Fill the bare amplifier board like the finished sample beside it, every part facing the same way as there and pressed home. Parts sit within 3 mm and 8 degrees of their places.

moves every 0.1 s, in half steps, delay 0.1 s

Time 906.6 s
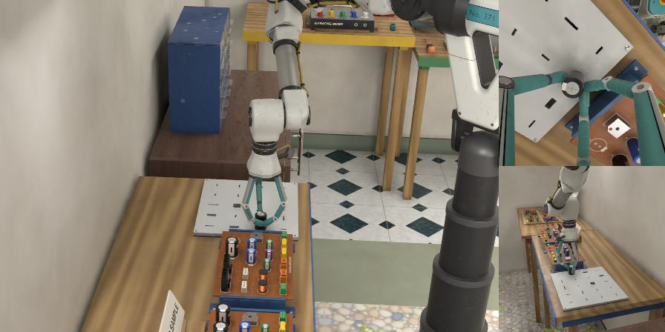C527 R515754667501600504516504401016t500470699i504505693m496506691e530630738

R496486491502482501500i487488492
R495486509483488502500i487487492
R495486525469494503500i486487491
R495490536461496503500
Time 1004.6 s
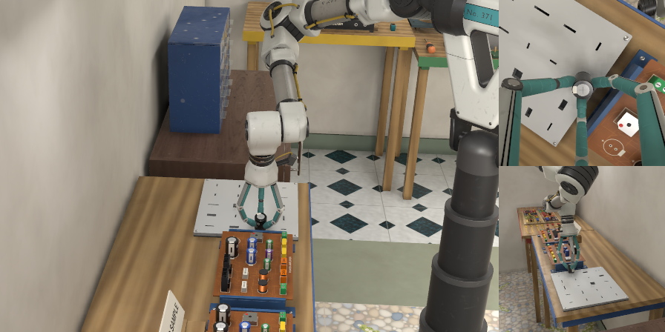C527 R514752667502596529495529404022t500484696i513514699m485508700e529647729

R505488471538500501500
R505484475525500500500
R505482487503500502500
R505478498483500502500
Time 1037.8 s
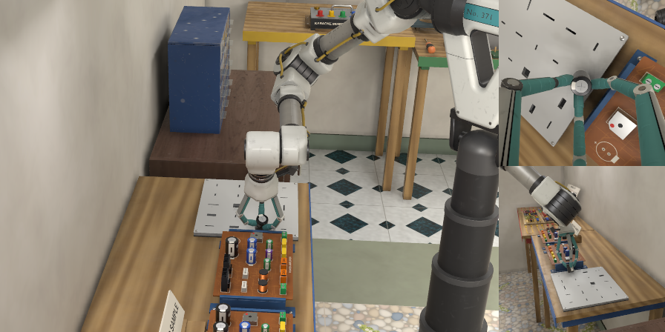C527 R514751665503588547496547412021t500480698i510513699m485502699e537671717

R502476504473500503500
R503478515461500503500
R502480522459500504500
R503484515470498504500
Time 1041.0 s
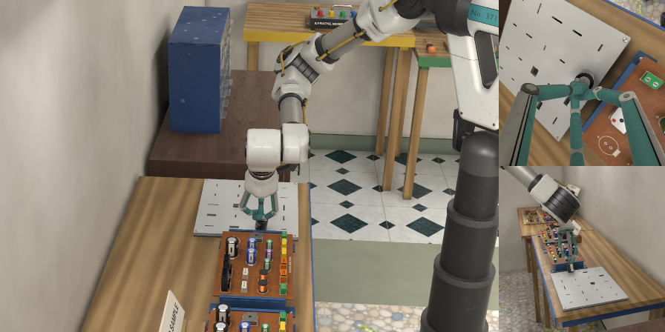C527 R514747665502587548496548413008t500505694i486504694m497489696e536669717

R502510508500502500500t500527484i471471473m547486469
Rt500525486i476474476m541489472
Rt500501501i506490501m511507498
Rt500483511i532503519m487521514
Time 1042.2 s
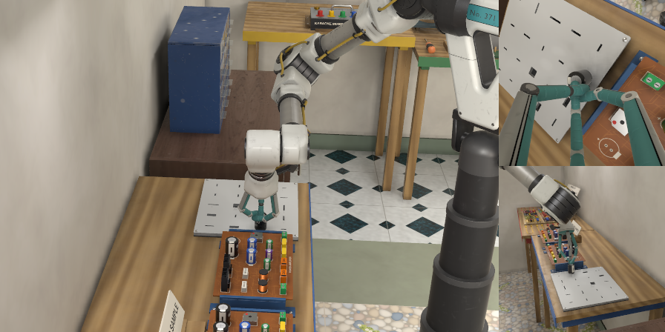C527 R514748665502588548495548412010t500507693i485505691m498490694e537669717

Rt500478507i524501507m487519505
Rt500474509i524501507m487521506
Rt500474508i524502507m487529507
Rt500474508i523503505m486526504
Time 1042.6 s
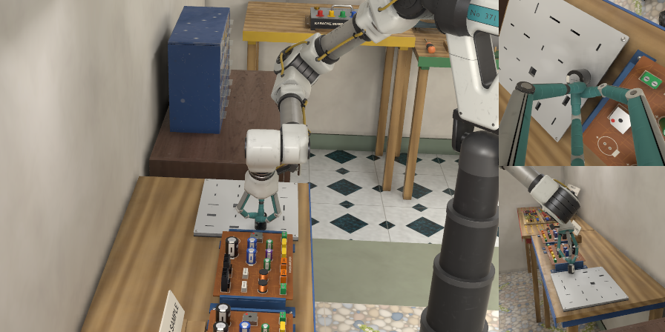C527 R514748664502588548495548412003t500500694i496507694m486502697e536669717

Rt500474507i518507502m484511500
Rt500474507i516509501m488500499
Rt500474506i515508500m494495498
Rt500473506m499496499
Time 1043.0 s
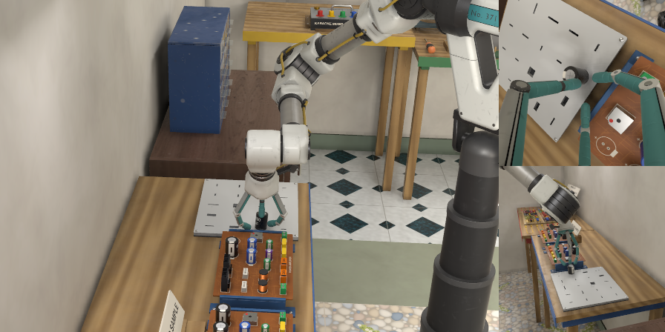C527 R514748664503588548495548412038t500491697i523514700m468523700e537669717

Rt500473506m500498500
Rt500473505
Rt500473505
Rt500473505
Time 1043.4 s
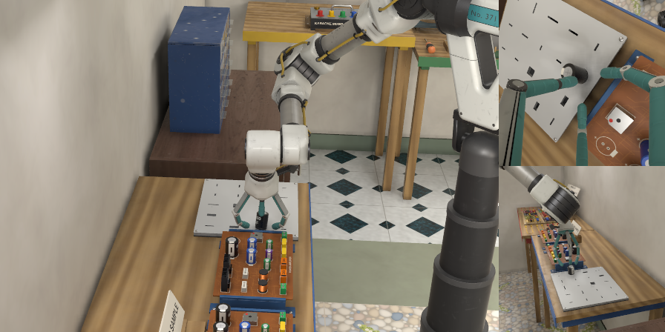C527 R514748664503588547495548412048t500486698i533519699m467519700e537670717

R499494518t500473505
R499484518e488480509
R499478518495498502500t500478502e481454530
R502472513483498502500t500495497e481434549
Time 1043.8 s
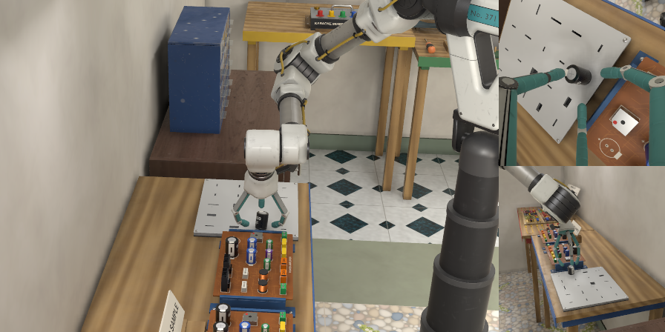C527 R514748666503587548495548413064t500460703i533519699m467519700e536668718

R504476521467500502500t500502497
R506484531451500502500t500506497
R505488535443500502500t500505499
R503490531445500503500
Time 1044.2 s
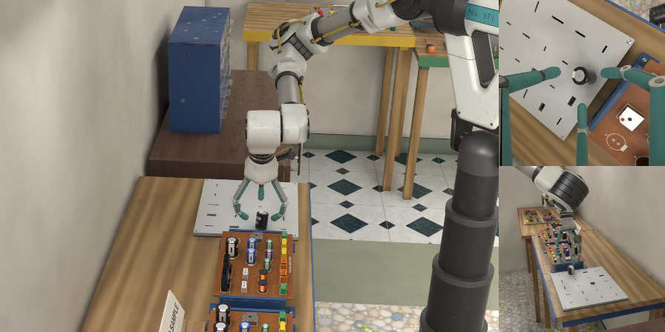C527 R513745669501594534495534406065t500459700i533519699m467519700e534654731

R502492524448498503500t500501500
R503496520449498501500e451260493
R504496521450498499500e455292465
R508494518464500498500
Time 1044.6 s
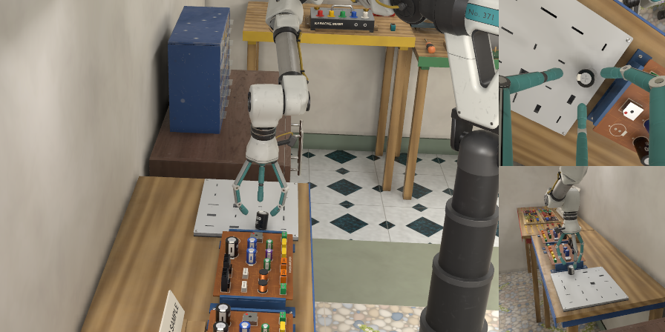C527 R513745672499600503495503400064t500462699i533519699m467519700e530617741

R508494514479500500500
R506496506491500500500
R503498502
hold
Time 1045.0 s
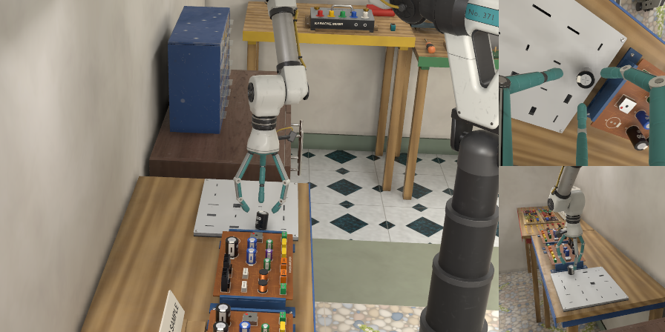C527 R514745674499599488495488401064t500462699i533519699m467519700e527600737

hold
R509502500492502509500
R518508501485504519500
R522514498484504516500
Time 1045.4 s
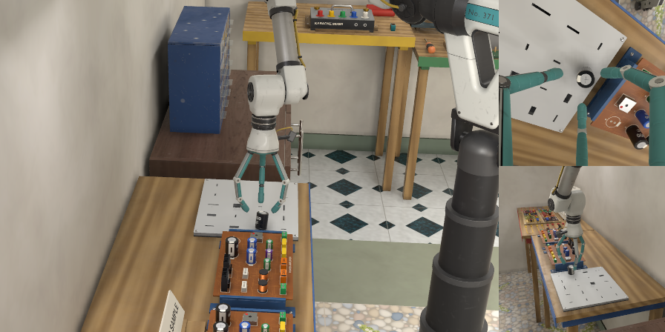C527 R513745674498599486495486401064t500462699i533519699m467519700e527599737

R519522495
R508528491
R499534490499500502500
R498532492
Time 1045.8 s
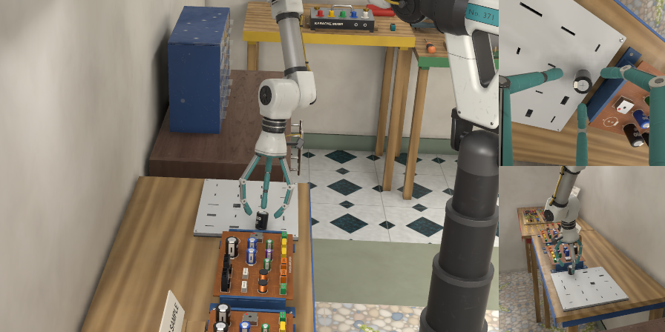C527 R515748673491597480495479402064t500462699i533519699m467519700e529604740

R501526494
R500514496
R502506497
hold
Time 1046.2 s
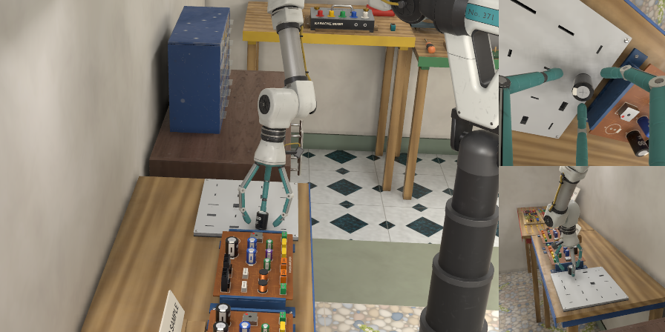C527 R515753672491597480495479402064t500462699i533519699m467519700e530610741

hold
hold
Rt500505500i496498500m504497500
hold
Rt500505500i496498500m505497500
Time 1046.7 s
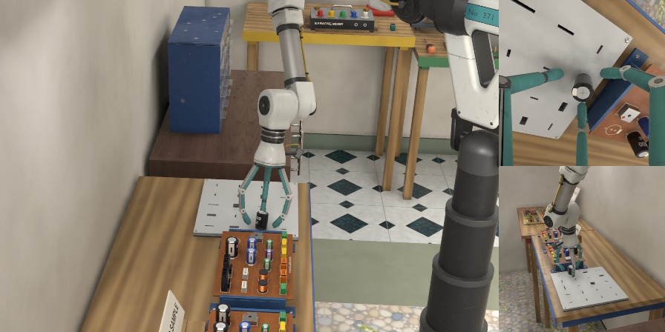C527 R515754671490597480495479402059t500465699i531518699m469518700e530611741

Rt500505500i496498500m505497500
Rt500505500i496498500m505497500
Rt500505500i496498500m505497500
Rt500505500i496498500m505497500
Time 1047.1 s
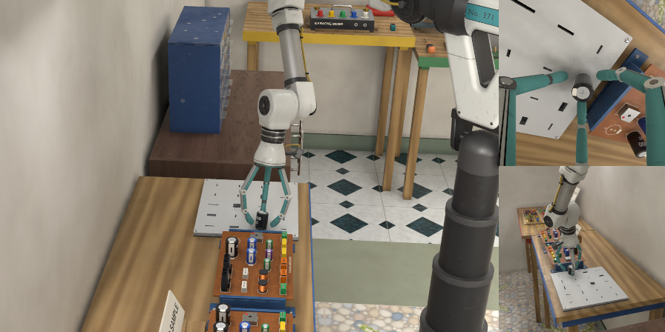C527 R515754671490597480495479402046t500471699i527515699m475514700e530611741

Rt500505500i496498500m505497500
Rt500505500i496498500m505497500
Rt500505500i496498500m505497500
Rt500505500i496498500m505497500
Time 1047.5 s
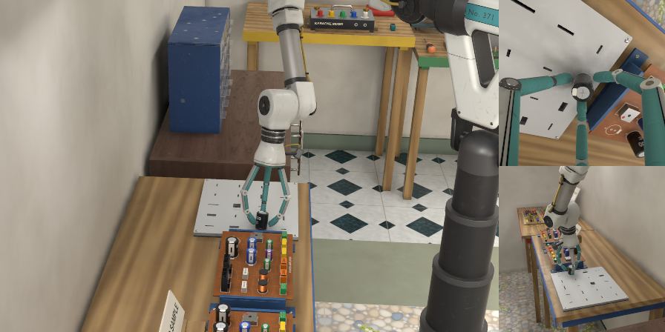C527 R515754671490597480495479402034t500477699i522513699m481511700e530611741

Rt500505500i496498500m505497500
Rt500505500i496498500m501500499
Rt500505500i496498500
Rt500509497i488493496m515492495
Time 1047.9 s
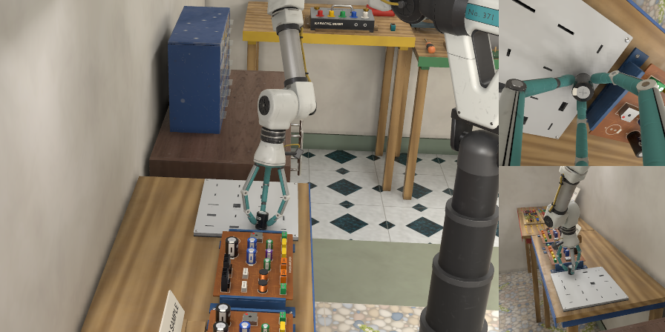C527 R515754671490597480495479402027t500483700i518511700m482510700e530611741

Rt500520492i474485489m531482487
Rt500528487i463479481m541477480
Rt500529487i461480480m542476478
hold
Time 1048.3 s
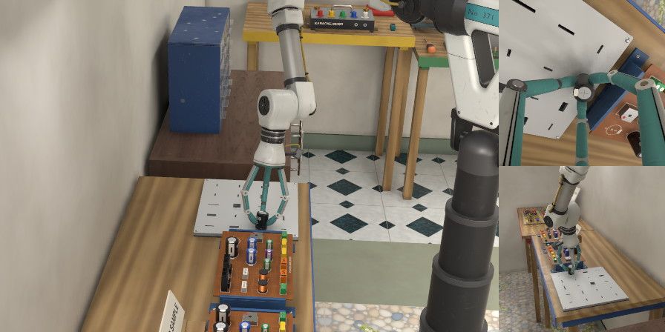C527 R515754672490597480495479402022t500486698i517508699m484509699e530611741

Rt500525489i463483482m539478480
Rt500526489i461482481m540477479
R502494497503500499500t500524490i462483482m539478480
R501490494506498497500t500526489i460481480m542476478
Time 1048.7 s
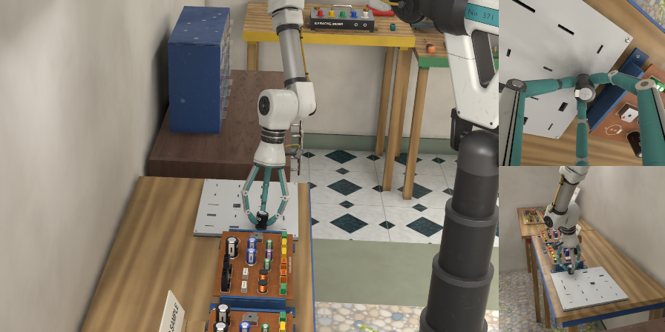C527 R515754671490597480495479402022t500486697i517509699m484509699e530611741

R499486490513498494500t500524490i462483482m539478480
R496484486519498490500t500528488i457481478m544475476
R495484484525498489500t500532486i452478474m548473472
R495484484527498488500t500536483i448476470m552471468
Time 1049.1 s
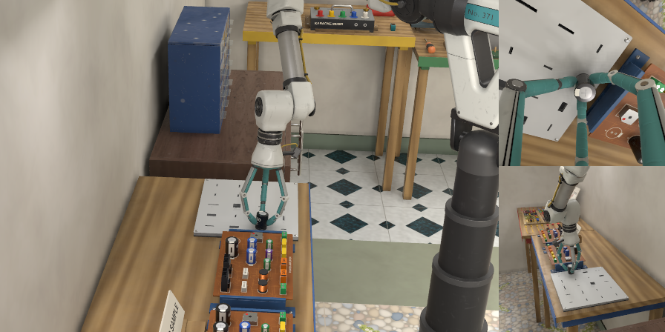C527 R514753671494599488495487401022t500486698i518509699m484509699e530613741

R497484485524498490500i447477469
hold
Rm552472468
hold
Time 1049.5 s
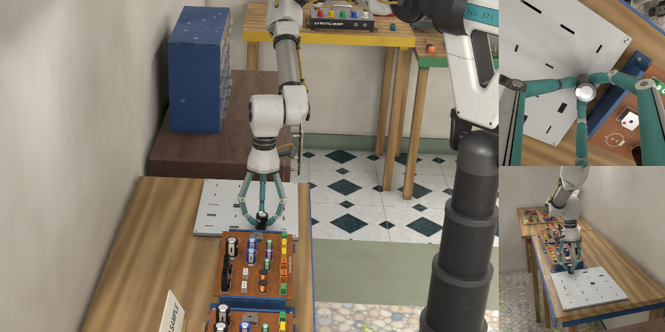C527 R514753670500600500496500400021t500487697i518509699m484509699e531624741

Ri446478469
hold
R505488496503502499500t500533485i445479469
R504486489514502499500
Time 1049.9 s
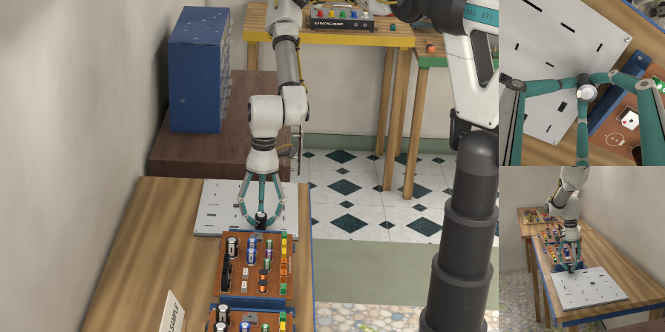C527 R514753670500600500496500400021t500488697i518509699m485510699e531625741

R503486483526500499500
R503486479535500499500
R503488474539500499500i444480468m552470467
R504490472539500499500
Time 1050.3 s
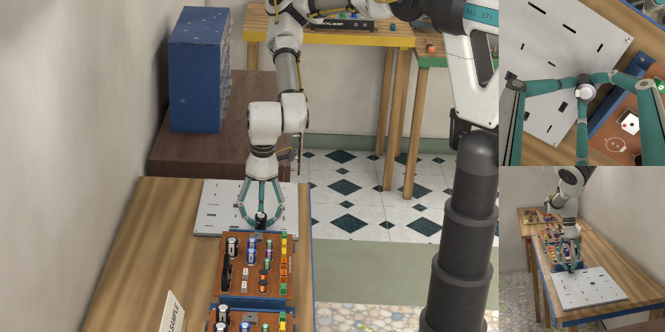C527 R514753669501599515496515401021t500487697i518508699m485510699e532636738

R503492474538500498500
R503492479526500499500
R503490486512500500500
R505488496490502501500
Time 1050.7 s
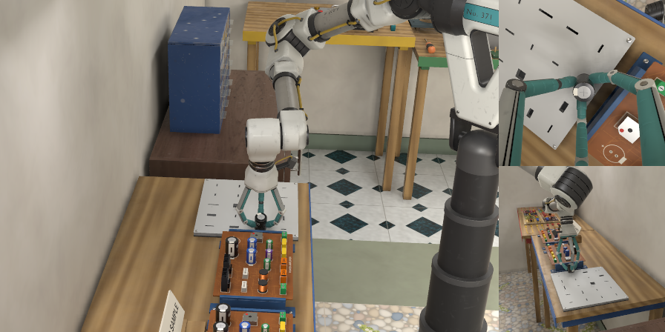C527 R514753668502594533496534406021t500486698i517508699m484509699e532654728

R504484505473502503500i444482468m553471466
R505482512461502503500
R505482516457500503500t500533485m553470466
R504484518455500502500i444482468m552470467
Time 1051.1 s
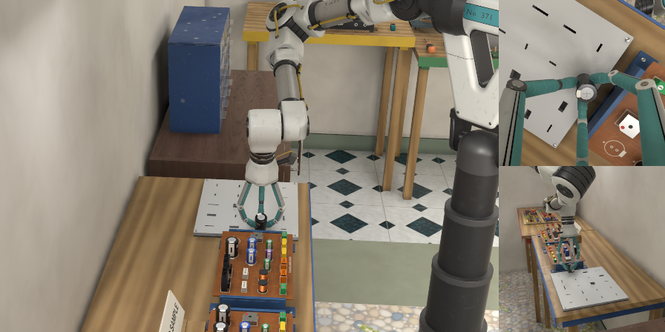C527 R514753669501598519495519402021t500488697i518509699m484510699e533646734

R505484519455500502500t500530487m551470468
R504486521455500502500i444481468m553468466
R504488521455500502500t500533484i451470470m551468467
R503492523453502501500
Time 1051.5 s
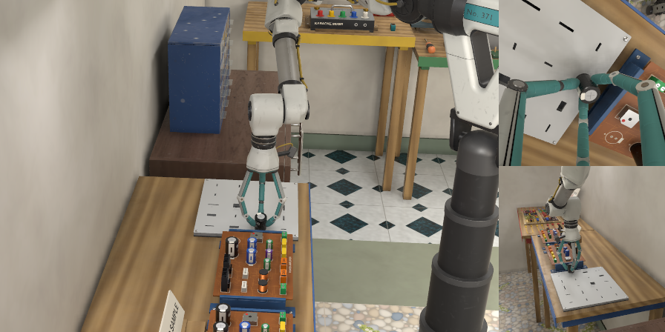C527 R514753670499600494496494400021t500491696i517512700m484512700e531622741

R505492524456502500500
R507492520469500501500t500531485i448473469
R506490513487498499500
R503488502510500499500
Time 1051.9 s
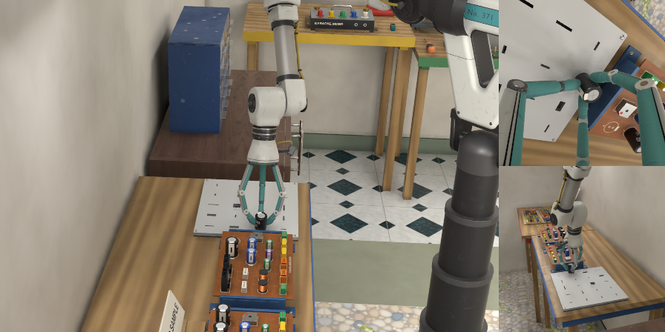C527 R514753671498596472496472404019t500492694i519508700m484511700e529607740

R502486492528500500500t500529487i447476469m552468467
R503484486539500499500
R504486481542500499500
R505486480545500498500
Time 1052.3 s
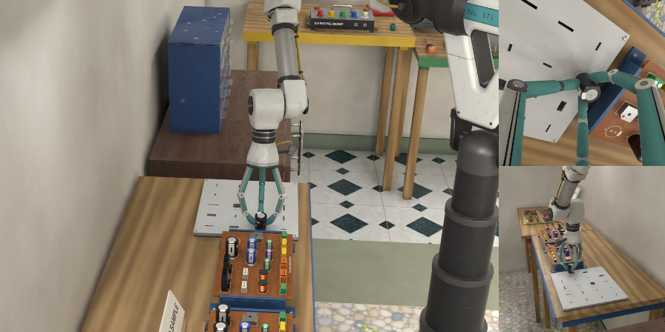C527 R514753670499599487495487401020t500491695i519508700m484511700e529612740

R504488477545500498500t500532485i446479469m551470467
R505490475545500498500
R504492472545500498500
R505494471545500498500i447480471m551470468
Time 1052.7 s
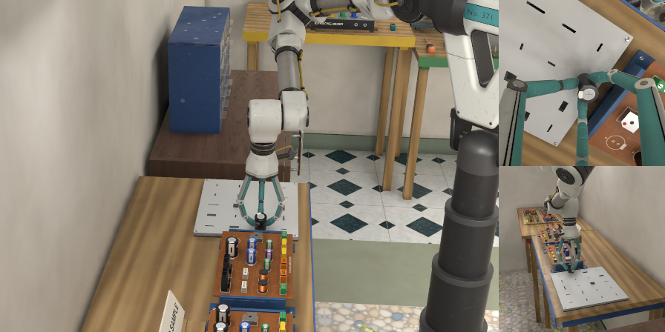C527 R514752669501599513495513401020t500490696i518507699m484510700e534636740

R505494471542500499500
R504494477531500499500
R504492484513500501500
R505488496490500501500t500534483i447482471
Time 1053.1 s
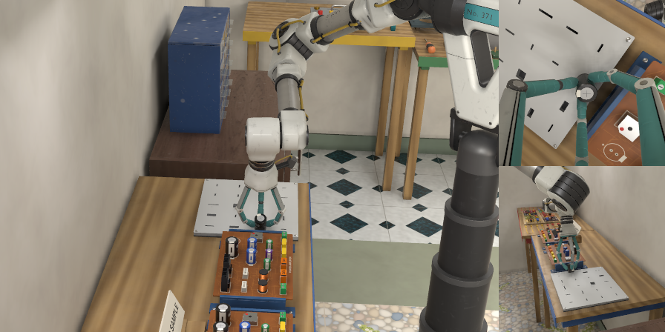C527 R514752668502594533496533406020t500488697i518506699m484509700e535656729

R506486506473500503500
R505484512461500503500
R506484515457500503500i446482471
R505484516455500502500
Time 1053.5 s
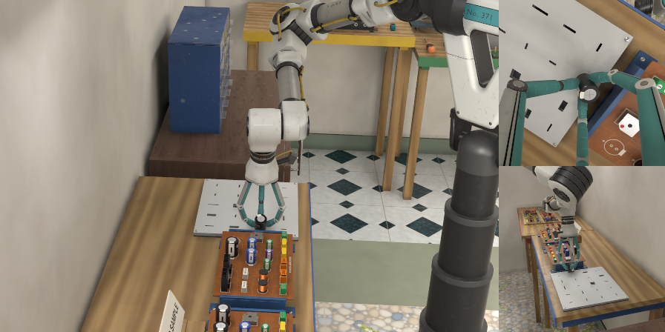C527 R514752668501598519495519402020t500491695i518508699m484511700e535648735

R505486519455500502500t500531486i445481470m552469467
R504488521455500502500
R504490521456500500500t500528487i444479468m552467466
R503490523456500500500
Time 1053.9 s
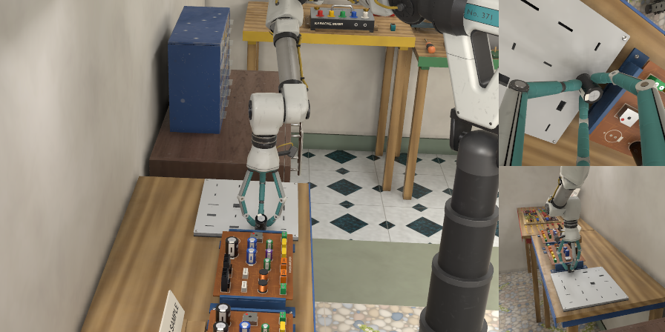C527 R514753670499600493496493400019t500494694i519511700m484513701e532622742

R503492523458500501500t500527487i449470469
R505492519470500499500m552469467
R506492513487500499500m552472467
R504492493508500498500t500514495i466489481m536488479
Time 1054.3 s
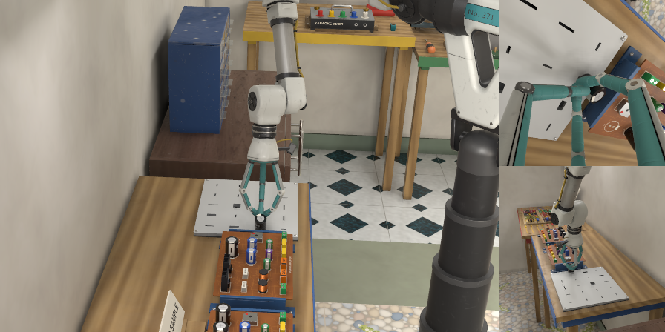C527 R514752672498596473496473404015t500513685i497493689m509482685e528605739

R502490480528500500500t500498505i487497495m509507502
R502498497500500500500t500491508i495501499m501511507
Rt500488509i499504501m497513507
Rt500484510i504507503m493516508
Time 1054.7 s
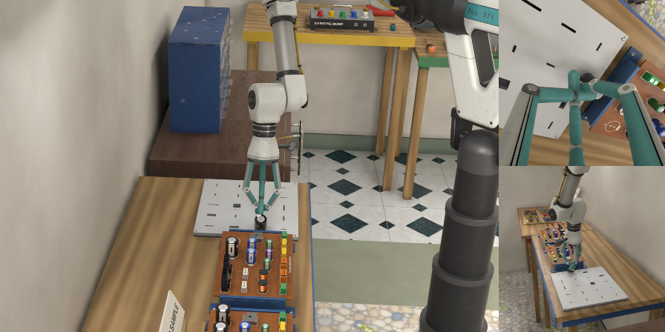C527 R514751672498597476496476403024t500517684i491491689m514480684e527605738

Rt500479512i509509505m488518510
Rt500475513i514511506m484521511
Ri511510505m487519509
R504504498504502500500i510510504
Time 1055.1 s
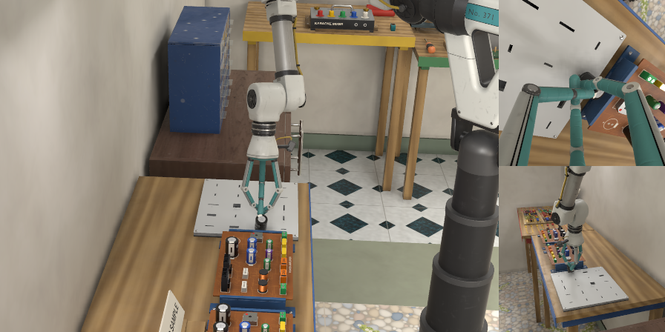C527 R514751672499596473496473404012t500514688i498495693m508484688e528603738

R504502493516502500500t500477510i511510505m487519509
R503500486528502500500t500475510i513512505m485520509
R504494481538502498500t500478512i507509507m491517511
R506490478543502497500i506508507m491518511
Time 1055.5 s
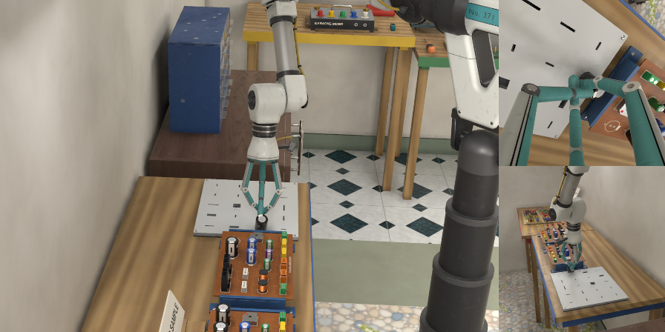C527 R514750672498598482495482402011t500512689i500494693m506483689e527605738

R506488481546502496500t500484508i498505503
R507484479546502496500i494504501
R507484476546500496500t500497502i488500496m510508499
R507484472546500496500
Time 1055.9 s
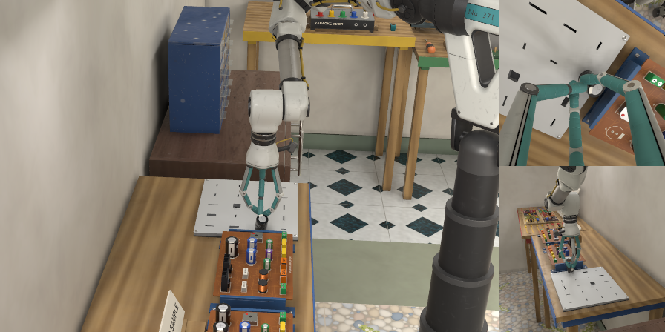C527 R514748670500600507494507400004t500503696i509498700m497488697e534628743

R504484468548500497500t500499501i488500495m511508498
R503484467543500497500i486499495m512507498
R504484472t500498501i488500496m510508499
R504484481t500498501i486499495
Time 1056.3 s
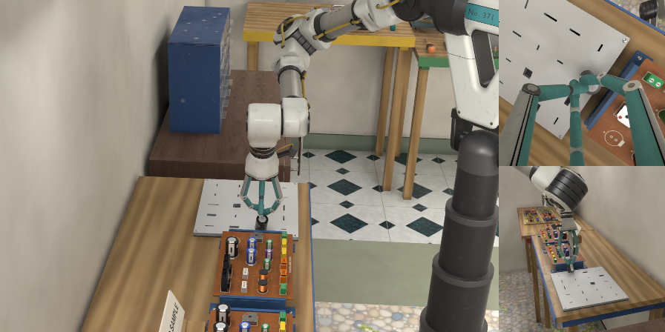C527 R514745667502595531494531405004t500505695i508498699m499488696e537655732

R505484491507500499500t500499501i485497495m511506498
R505484496t500499501i484496494m512505497
R504488498t500499500i483495493m512504496
Rt500498501i485496494m510505497
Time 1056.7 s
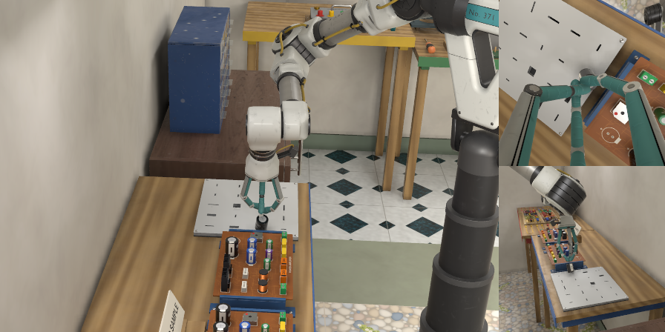C527 R514743665502594535495535407004t500508695i506499699m500490696e536660727

Rt500499501i483495494m512503497
Rt500496502i486496495m509505498
Rt500491504i494500498m502508501
Rt500490505i495501499m501509502
Ri494500498
hold
Rt500485503i509509499m491515502
Rt500486502m492515501
Rt500485503i510510499m491515502
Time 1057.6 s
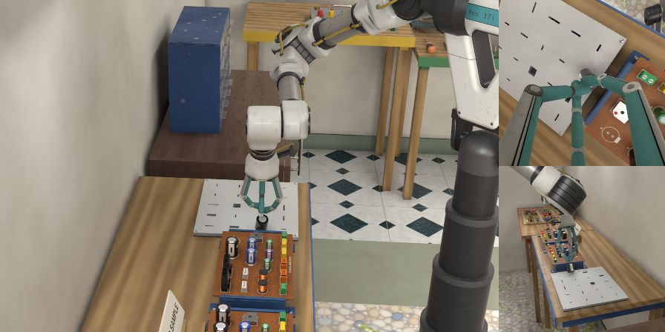C527 R514743665502593536495536407004t500508695i508501700m498491697e536660727

Rt500483503i514509500m489515501
Rt500483502i515509500m485510501
Rt500483502i514508500m484509501
Rt500483501m485509501
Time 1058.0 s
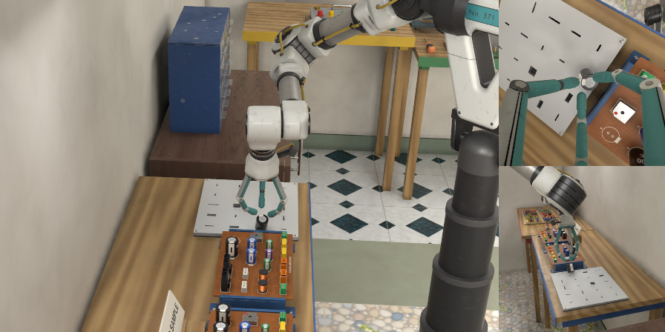C527 R514743666502593536495536407030t500486698i525514699m482510699e536660727

Rt500483500
hold
hold
hold
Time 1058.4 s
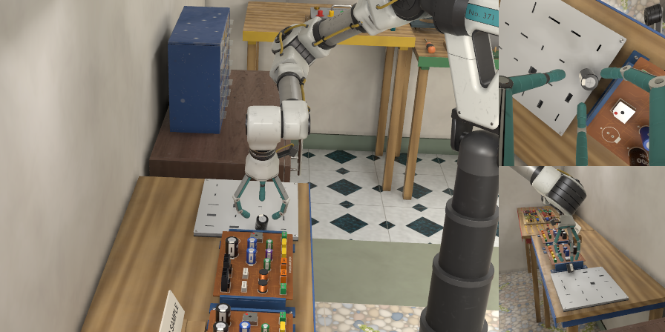C527 R514743665502593536495536407062t500464699i533519699m467519700e536660727

hold
R508504498493496508500
R514510496487494515500
R514520499488494514500
R509526505
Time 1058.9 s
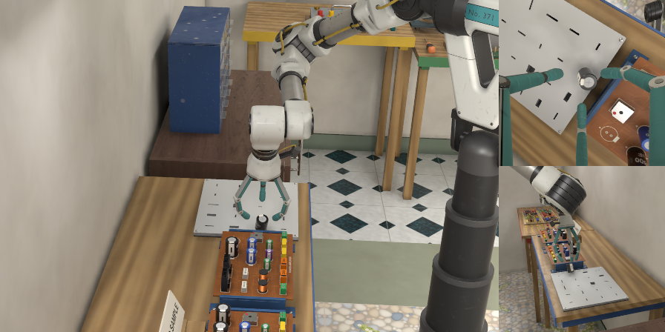C527 R514744665498594533495533406063t500463699i533519699m467519700e537659729

R502534508
R499538511
R500534512
R502526508
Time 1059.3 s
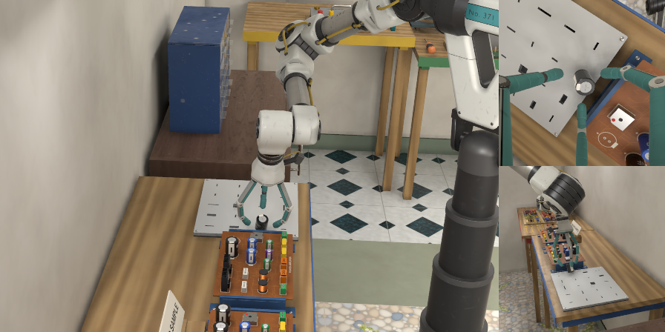C527 R515749666495595530495530405063t500463699i533519699m467519700e539659731

hold
R502504501
hold
hold
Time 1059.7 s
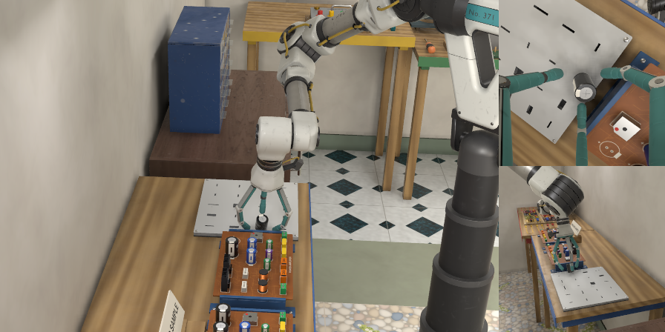C527 R515753667495595530495529405063t500463699i533519699m467519700e539659731

Rt500502500i498499500m503499499
Rt500504500i496498500m505497499
Rm505497500
Rt500504500i496498500
Rt500504500i496497500m504498500
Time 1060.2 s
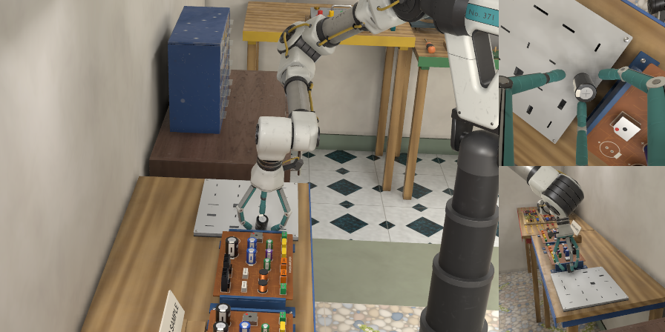C527 R515753667495595530495529405054t500466699i529517699m472516699e539659731

Rt500504500i496497500m504498500
Rt500504500i496497500m504498500
Rt500504500i496498500m504498500
Rt500504500i496498500m504498500
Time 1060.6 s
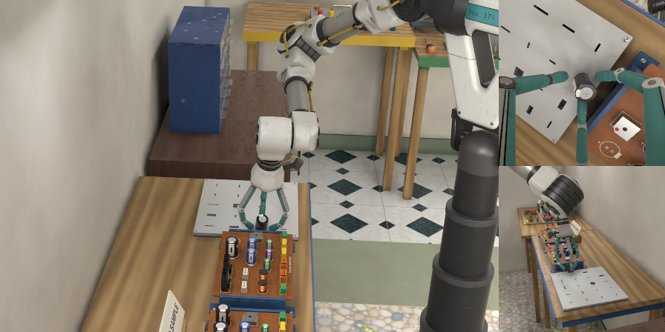C527 R514753667495595530495529405044t500472699i524514699m476514699e539659731

Rt500504500i496498500m504498500
Rt500504500i496498500m504498500
Rt500504500i496498500m504498500
Rt500504500i496498500m504497500
